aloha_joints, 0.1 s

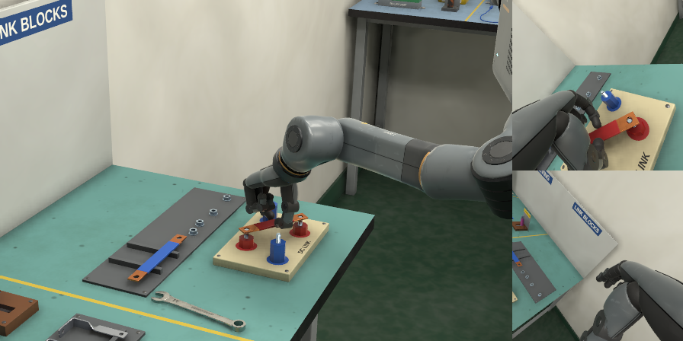R joints 74 71 -28 109 -103 103 -132, 495 -156 453, 0 0 -100, 100 0 0, 96, tips 17 -13 122, 29 106 124, 6 107 125, -18 107 121. L joints 26 62 -50 117 49 -47 14, 527 151 47, 1 2 -100, -72 70 1, 7, tips 17 -29 108, 25 -60 109, 6 -45 63, -13 -42 57. Torso joints 722. Camera 445 1500 719, 8 -92 -39, -100 -9 2
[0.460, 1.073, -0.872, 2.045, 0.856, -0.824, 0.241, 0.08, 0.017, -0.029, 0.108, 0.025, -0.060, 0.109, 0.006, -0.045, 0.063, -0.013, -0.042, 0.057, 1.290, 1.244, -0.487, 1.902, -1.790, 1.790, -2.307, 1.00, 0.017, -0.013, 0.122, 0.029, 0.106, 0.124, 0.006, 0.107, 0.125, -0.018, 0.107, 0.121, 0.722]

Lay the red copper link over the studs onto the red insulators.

[0.455, 1.063, -0.879, 2.032, 0.848, -0.815, 0.237, 0.00, 0.018, -0.035, 0.105, 0.025, -0.054, 0.106, 0.006, -0.044, 0.064, -0.013, -0.042, 0.057, 1.290, 1.244, -0.487, 1.902, -1.790, 1.790, -2.307, 1.00, 0.017, -0.013, 0.122, 0.029, 0.106, 0.124, 0.006, 0.107, 0.125, -0.018, 0.107, 0.121, 0.722]
